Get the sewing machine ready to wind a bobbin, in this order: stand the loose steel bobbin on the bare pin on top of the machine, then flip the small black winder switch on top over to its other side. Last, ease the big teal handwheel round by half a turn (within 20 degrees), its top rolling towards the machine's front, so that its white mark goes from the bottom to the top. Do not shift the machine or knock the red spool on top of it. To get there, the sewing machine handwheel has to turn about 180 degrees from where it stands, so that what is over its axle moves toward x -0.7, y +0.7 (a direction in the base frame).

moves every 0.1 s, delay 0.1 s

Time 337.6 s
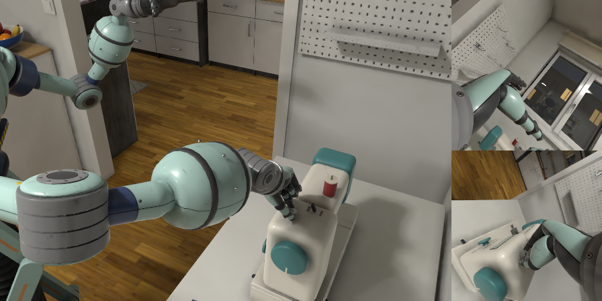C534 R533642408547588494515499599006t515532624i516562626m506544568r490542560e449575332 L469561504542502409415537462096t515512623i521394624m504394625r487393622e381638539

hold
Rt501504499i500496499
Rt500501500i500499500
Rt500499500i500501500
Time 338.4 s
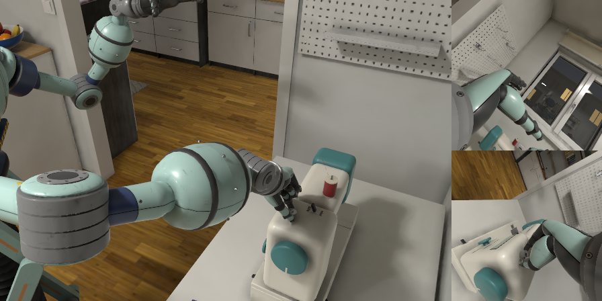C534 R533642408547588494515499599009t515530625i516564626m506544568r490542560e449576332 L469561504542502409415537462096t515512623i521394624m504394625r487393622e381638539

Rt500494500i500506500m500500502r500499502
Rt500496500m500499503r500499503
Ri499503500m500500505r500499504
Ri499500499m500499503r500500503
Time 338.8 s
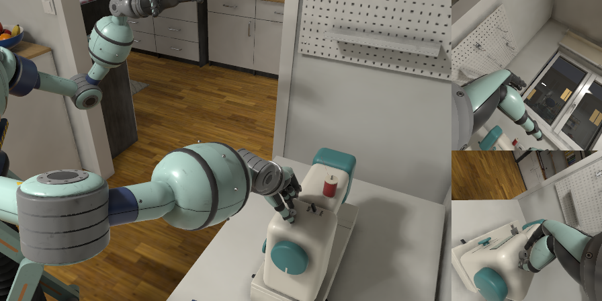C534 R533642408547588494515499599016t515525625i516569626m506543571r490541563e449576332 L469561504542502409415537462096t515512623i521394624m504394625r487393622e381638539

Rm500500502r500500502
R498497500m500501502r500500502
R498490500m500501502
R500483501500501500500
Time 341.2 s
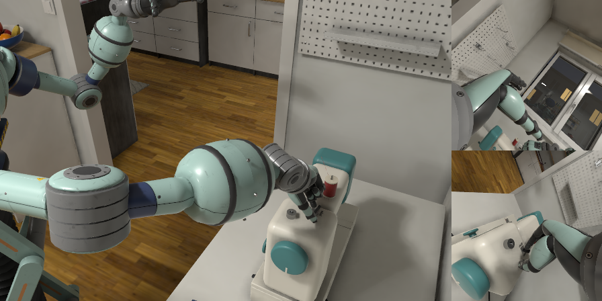C534 R546641407546589492518500598016t515525625i515569625m507544574r490540566e454580340 L469561504542502409415537462096t515512623i521394624m504394625r487393622e381638539

hold
R494490497499500498500
R490481494498500495500t500499500i500501500
R487481490496500488500t500495500i500505500
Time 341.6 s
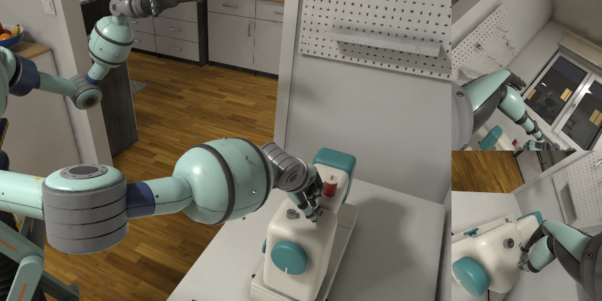C534 R544638406549587491518500598016t515525625i515569625m507544574r490540566e452577337 L469561504542502409415537462096t515512623i521394624m504394625r487393622e381638539

R485488487494499481500t500492500i500508500e492480491
R486493489495498482500t500489500i500510500e494479498
R488496491496498488500t500489500i500511500e498489502
R490500493496499490500t500488500i500511500e501503500
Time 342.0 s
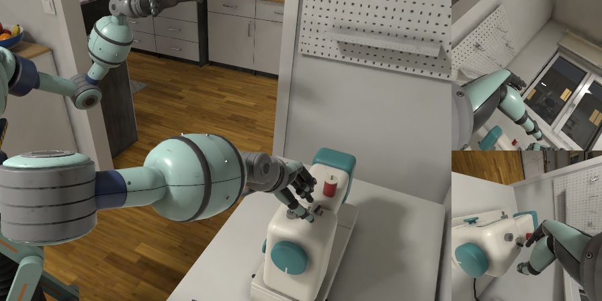C534 R541634401566574487516502599030t515516625i515578625m506544574r490540566e447568331 L468561504542502409415538462096t515512623i521394624m504394625r487393622e381638539

R492501493497499490500t500488500i500512500
R492501491497499489500t500488500i500511500
R489500488495497485500t500489500i500511500e497536484
R487498486494495481500t500490500i500510500e492542479
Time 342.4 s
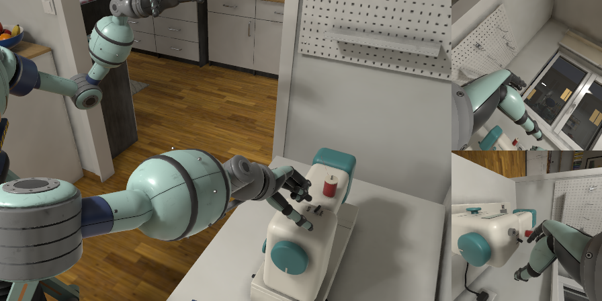C534 R539633398578561485515505599052t515501625i515592626m506544574r490540566e444572324 L469561504542502409415537462096t515512623i521394624m504394625r487393622e381638539

R487497483493494479500e489538480
R488497482492493478500
R488500482491490478500
R488501483491489479500
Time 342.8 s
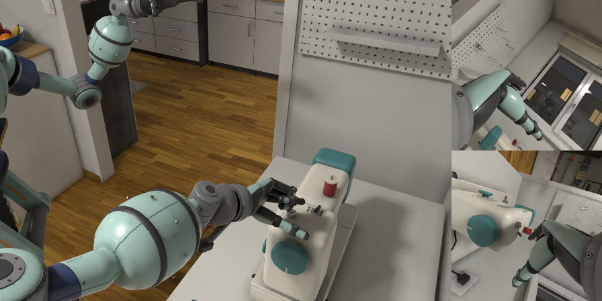C534 R534631391594532488508512599064t515493625i515601625m506544574r490540566e436588311 L469561504542502409415537462096t515512623i521394624m504394625r487393622e381638539

R489503484492489482500
R490505486492489484500
R491506488493489486500
R493506491494491489500
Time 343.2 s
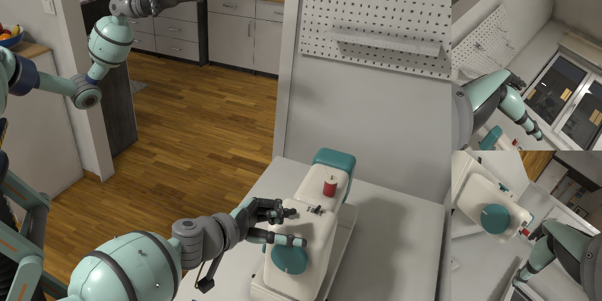C534 R531631385600506502497523597064t515493625i515601625m506544574r490540566e427598304 L469561504542502409415537462096t515512623i521394624m504394625r487393622e381638539

R494506493495492492500
R495506494495493493500
R495507493495494493500
R494507491495493493500
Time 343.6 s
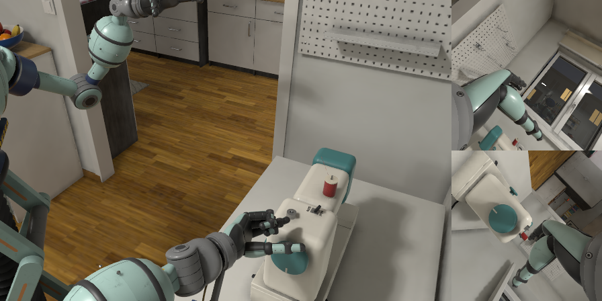C534 R529634383599494515488532594064t515493625i515601625m506544574r490540566e420610301 L469561504542502409415537462096t515512623i521394624m504394625r487393622e381638539

R494509489494491493500e492539509
R493509487493490493500e494533510
R493509487493488492500e497528511
R493510486491485491500
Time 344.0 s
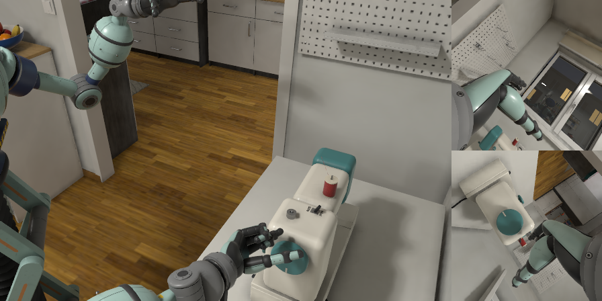C534 R527637379595487529479542588064t515493625i515601625m506544574r490540566e415620301 L469561504542502409415537462096t515512623i521394624m504394625r487393622e381638539

R492513486489482490500
R493516488488480492500
R496518493488480494500
R500520498487480495500
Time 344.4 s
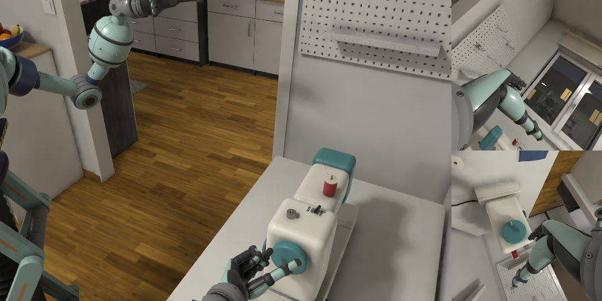C534 R524643375581482556464559572064t515493625i515601625m506544574r490540566e413626303 L469561504542502409415537462096t515512623i521394624m504394625r487393622e381638539

R503523503487480497500
R505525508487480499500
R505525510487481500500
R504520509489485500500
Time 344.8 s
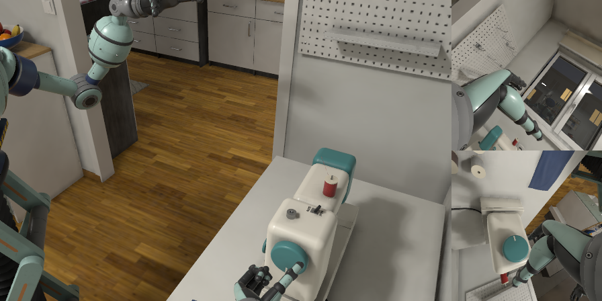C534 R526655378557494582447574542064t515493625i515601625m506544574r490540566e428627316 L469561504542502409415537462096t515512623i521394624m504394625r487393622e381638539

R502514507492489500500
R499507504496494500500
hold
R497499499
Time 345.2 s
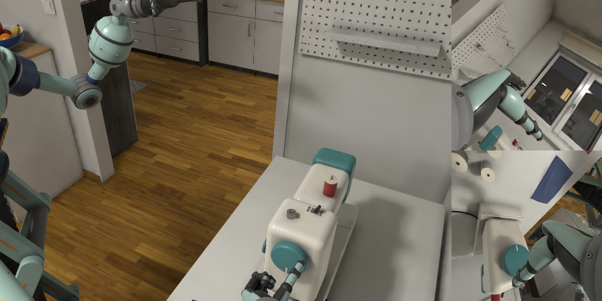C534 R527660381547500588443576531064t515493625i515601625m506544574r490540566e434627322 L469561504542502409415537462096t515512623i521394624m504394625r487393622e381638539

hold
R499499502
R503498510
R507497517
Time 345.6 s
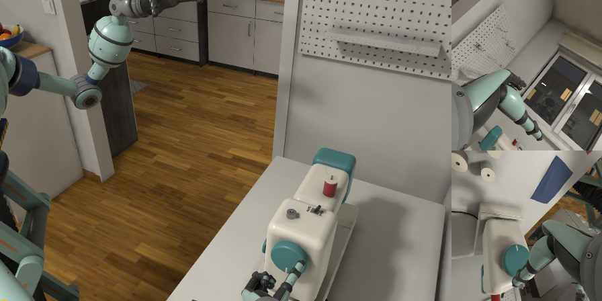C534 R528660382548500588443576531064t515493625i515601625m506544574r490540566e435627323 L469561504542502409415537462096t515512623i521394624m504394625r487393622e381638539

R508497518
R505498515
R501498508
hold
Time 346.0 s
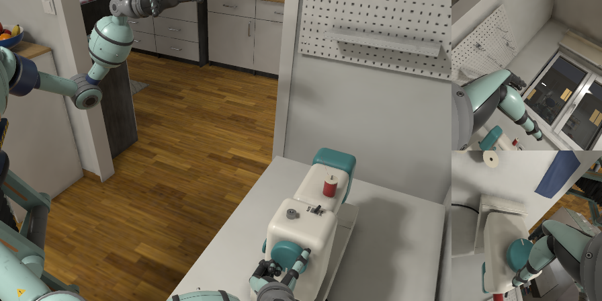C534 R531659388548500588443576531064t515493625i515601625m506544574r490540566e438627328 L469561504542502409415537462096t515512623i521394624m504394625r487393622e381638539

hold
Rt500501500i500499500
Rt500504500i500496500
Rt500508500i500493500
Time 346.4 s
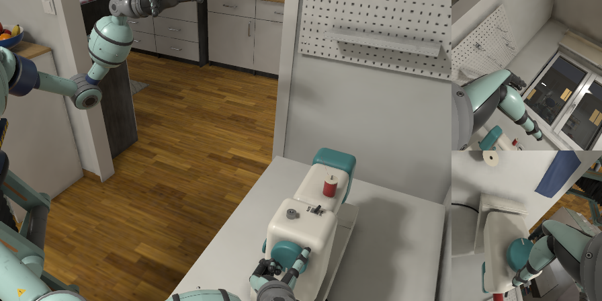C534 R531659389548500588443576531061t515495625i515598626m506544574r490540566e439627328 L469561504542502409415537462096t515512623i521394624m504394625r487393622e381638539

Rt500510500i500491500
Rt500510500i500490500
Rt500499500i500498500
Rt500506501i500492501m500500498r500500498
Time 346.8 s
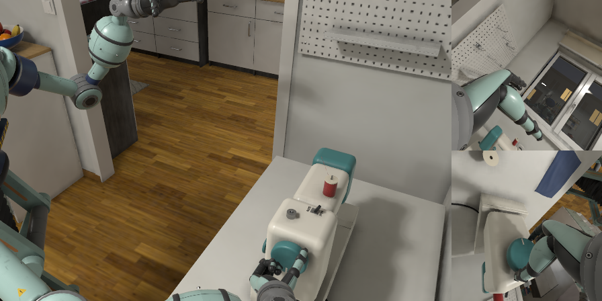C534 R531659389548500588443576531051t515502625i515592625m506544574r490540566e439627328 L469561504542502409415537462096t515512623i521394624m504394625r487393622e381638539

Rt501513501i501486501m500500497r500500497
Rt501516501i501484501m500500497
Rt501517500i501482500m500500497r500500497
Rt501516500m500500497r500500497
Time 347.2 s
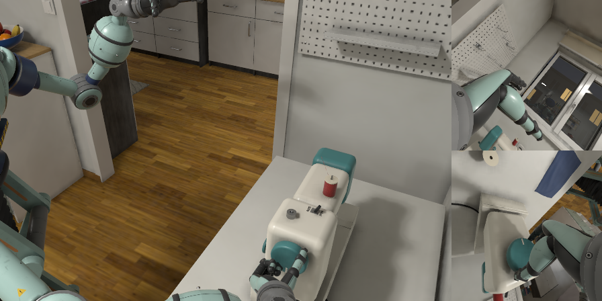C534 R531659389548500588443576531050t515503625i515592626m506544571r490540563e438627328 L469561504542502409415537462096t515512623i521394624m504394625r487393622e381638539

Rm500500497
Rm500500497r500500497
R497499499499500499500m500500497
R498499499497500495500
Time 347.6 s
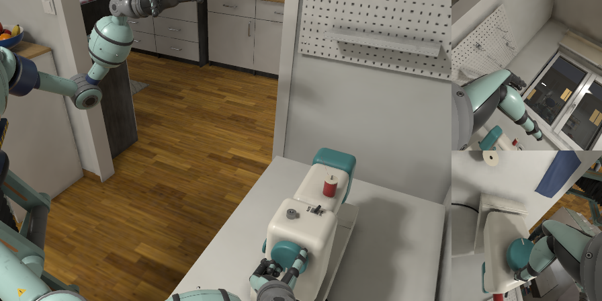C534 R531659389548500588444577530050t515503625i515591626m507544567r490541559e438627328 L469561504542502409415537462096t515512623i521394624m504394625r487393622e381638539

R498499499494500490500m500500497r500501497
R498499499491500484500
R499499499488500479500
R499498499486500475500m500501498r500501499
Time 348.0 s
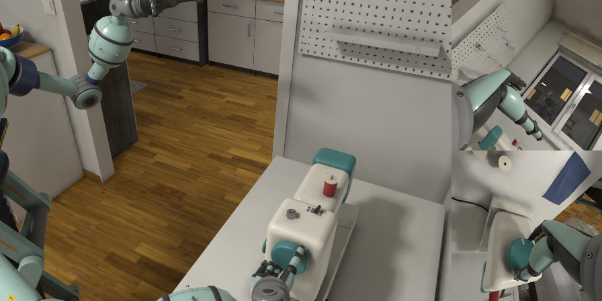C534 R531659389548500588459588522050t515503625i515591626m507544564r490541557e436627325 L469561504542502409415537462096t515512623i521394624m504394625r487393622e381638539

R499498498485500473500
R499498498485500473500
R499498498485500472500
R499498498485500472500
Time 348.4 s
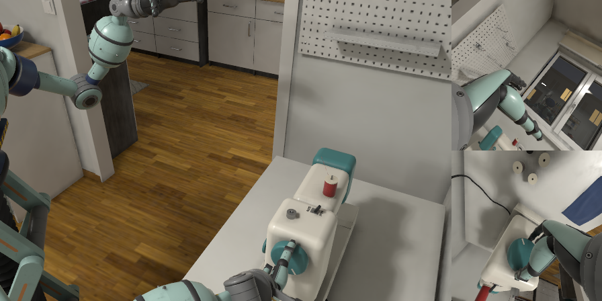C534 R531660389548500588503600499050t514503625i515592625m507545563r490542556e428626315 L469561504542502409415537462096t515512623i521394624m504394625r487393622e381638539

R499498498485500473500
R499498498485500473500
R499498498484500473500
R498498499485500473500
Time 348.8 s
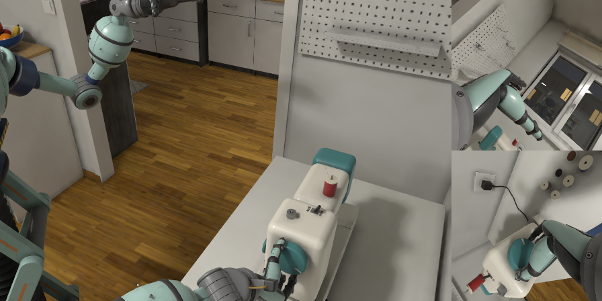C534 R532660389547500588542588477050t513503625i515592625m507545563r490542556e424625311 L469561504542502409415537462096t515512623i521394624m504394625r487393622e381638539

R497498500485500472500e492529513
R497498500485500472500
R497499501485500472500t505515500r500501499
R497499501485500473500e486545532
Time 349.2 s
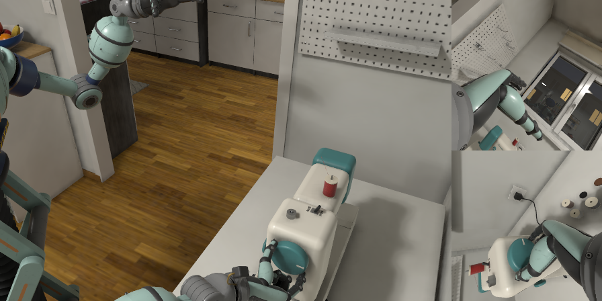C534 R532660388547500588570561463050t513503625i514592625m507545563r490542556e419634313 L469561504542502409415537462096t515512623i521394624m504394625r487393622e381638539

R497499501485501473500
R497499501486501472500e490537537
R497499501486500472500
R497499501485500472500
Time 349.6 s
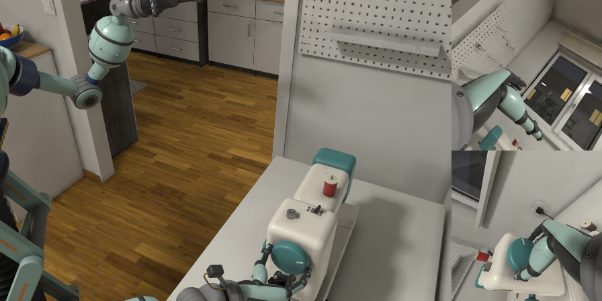C534 R532660388548500588587513453050t516503625i515592625m507545563r490543555e409654326 L469561504542502409415537462096t515512623i521394624m504394625r487393622e381638539

R497498501485500472500t500515500e510508521
R497498501485500472500
R497497501485500471500e523493510
R497498501486499472500e529486506
